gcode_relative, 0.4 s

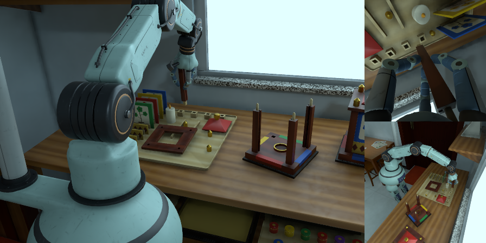R 716 106 150, 16 21 -96, 76 60 26, 21, tips 0 -18 146, 17 10 146, -15 8 145. Base. Camera -539 -408 660, 82 35 -45, 36 -93 -6

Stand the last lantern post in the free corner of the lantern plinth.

G91 G1 X-14.9 Y-91.9 Z3.1 A-0.2 B0.4 C-25.7 S5.8
M100 (thumb) 0.0 2.3 -1.0
M100 (index) -1.1 -2.2 -0.2
M100 (middle) 1.5 -0.4 -0.4
